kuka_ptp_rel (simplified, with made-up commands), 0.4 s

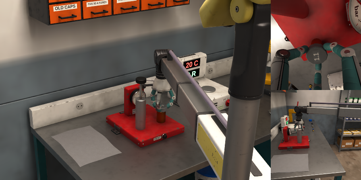R joints 25 240 273 0 -91 28, 909 -408 119, -1 0 -100, 60 -80 -1, 49, tips 0 -30 146, 31 11 146, -25 23 146. Torso joints 745. Camera -492 717 978, 75 -52 -40, -57 -82 1

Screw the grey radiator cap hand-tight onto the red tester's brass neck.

PTP_REL {A1 0.03, A2 0.9, A3 0.7, A4 0.12, A5 -0.08, A6 8.85}
GRIP(49.1)
SET_thumb({thumb_x 0.0, thumb_y -24.4, thumb_z 10.0})
SET_index({index_x 39.8, index_y 6.1, index_z 18.1})
SET_middle({middle_x -25.4, middle_y 30.1, middle_z 16.2})
